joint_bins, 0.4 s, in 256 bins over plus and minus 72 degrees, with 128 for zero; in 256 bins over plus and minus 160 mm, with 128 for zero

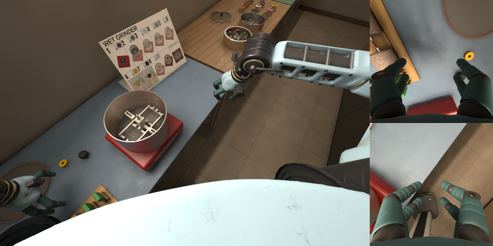R joints 92 68 -95 127 -107 78 -20, 448 -236 205, 30 0 -95, -16 -99 -5, 34, tips 18 -25 131, 19 25 131, -19 25 131, -19 -25 131. L joints 60 123 -95 141 -109 55 50, 224 423 107, 7 4 -100, 90 44 8, 95, tips 19 56 131, 19 -56 131, -19 -56 131, -19 55 131. Torso joints 804. Base. Camera 118 -12 626, 48 -9 -88, -19 -98 0

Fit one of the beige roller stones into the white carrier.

128 128 128 127 128 128 128 79 128 128 128 128 128 128 128 128 128 128 128 128 128 127 128 128 128 128 128 217 128 128 128 128 128 128 128 128 128 128 128 128 128 108 108 149
